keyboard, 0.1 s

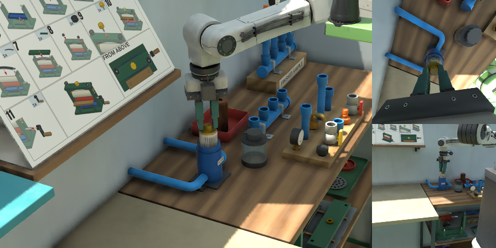R 14 689 1310, 0 100 0, 99 0 13, 23. Base. Camera 849, -3 47 88, 100 5 0

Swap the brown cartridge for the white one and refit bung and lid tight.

> d4 r16 w2 z36
